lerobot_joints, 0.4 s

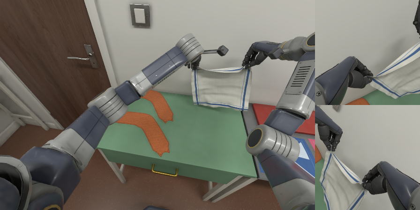R joints 11 68 12 59 27 -84 -39, 712 -255 1113, 29 16 -95, 84 44 33, 0, tips 15 39 125, 22 50 125, 4 49 125, -12 47 122, -28 49 109. L joints -2 74 -52 59 21 -69 51, 707 -46 1079, 27 -16 -95, -96 -1 -28, 0, tips 15 -41 125, 24 -49 125, 4 -48 126, -13 -47 121, -28 -49 109. Torso joints 596. Base. Camera 113 14 1455, 65 13 -75, 19 -98 0
{"right_j1.pos": 10.5, "right_j2.pos": 67.8, "right_j3.pos": 11.5, "right_j4.pos": 58.7, "right_j5.pos": 27.0, "right_j6.pos": -83.8, "right_j7.pos": -39.0, "right_grip.pos": 0, "right_thumb_x.pos": 15.4, "right_thumb_y.pos": 38.9, "right_thumb_z.pos": 124.5, "right_index_x.pos": 22.5, "right_index_y.pos": 50.0, "right_index_z.pos": 125.5, "right_middle_x.pos": 4.3, "right_middle_y.pos": 48.9, "right_middle_z.pos": 125.5, "right_ring_x.pos": -12.5, "right_ring_y.pos": 46.8, "right_ring_z.pos": 122.0, "right_little_x.pos": -27.6, "right_little_y.pos": 48.8, "right_little_z.pos": 109.4, "left_j1.pos": -1.7, "left_j2.pos": 74.4, "left_j3.pos": -52.4, "left_j4.pos": 58.8, "left_j5.pos": 21.1, "left_j6.pos": -68.8, "left_j7.pos": 51.2, "left_grip.pos": 0, "left_thumb_x.pos": 14.6, "left_thumb_y.pos": -41.1, "left_thumb_z.pos": 124.6, "left_index_x.pos": 24.3, "left_index_y.pos": -49.1, "left_index_z.pos": 125.3, "left_middle_x.pos": 3.9, "left_middle_y.pos": -47.5, "left_middle_z.pos": 125.7, "left_ring_x.pos": -12.5, "left_ring_y.pos": -46.8, "left_ring_z.pos": 121.2, "left_little_x.pos": -27.6, "left_little_y.pos": -49.2, "left_little_z.pos": 109.4, "t1.pos": 595.9, "forward.pos": 0.0, "left.pos": 0.0, "turn_left.pos": 0.0}

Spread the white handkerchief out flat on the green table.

{"right_j1.pos": 12.3, "right_j2.pos": 69.8, "right_j3.pos": 12.5, "right_j4.pos": 48.9, "right_j5.pos": 30.0, "right_j6.pos": -78.6, "right_j7.pos": -46.6, "right_grip.pos": 0, "right_thumb_x.pos": 17.0, "right_thumb_y.pos": 57.9, "right_thumb_z.pos": 117.0, "right_index_x.pos": 20.0, "right_index_y.pos": 38.3, "right_index_z.pos": 120.4, "right_middle_x.pos": 4.7, "right_middle_y.pos": 44.0, "right_middle_z.pos": 123.1, "right_ring_x.pos": -12.5, "right_ring_y.pos": 46.8, "right_ring_z.pos": 122.0, "right_little_x.pos": -27.0, "right_little_y.pos": 49.1, "right_little_z.pos": 109.3, "left_j1.pos": -5.7, "left_j2.pos": 79.9, "left_j3.pos": -54.0, "left_j4.pos": 48.3, "left_j5.pos": 21.3, "left_j6.pos": -65.7, "left_j7.pos": 42.6, "left_grip.pos": 0, "left_thumb_x.pos": 16.6, "left_thumb_y.pos": -60.4, "left_thumb_z.pos": 116.8, "left_index_x.pos": 20.2, "left_index_y.pos": -37.5, "left_index_z.pos": 120.7, "left_middle_x.pos": 4.6, "left_middle_y.pos": -41.4, "left_middle_z.pos": 122.4, "left_ring_x.pos": -12.5, "left_ring_y.pos": -46.6, "left_ring_z.pos": 121.1, "left_little_x.pos": -27.5, "left_little_y.pos": -49.2, "left_little_z.pos": 109.4, "t1.pos": 595.9, "forward.pos": -0.2, "left.pos": -0.2, "turn_left.pos": 0.0}
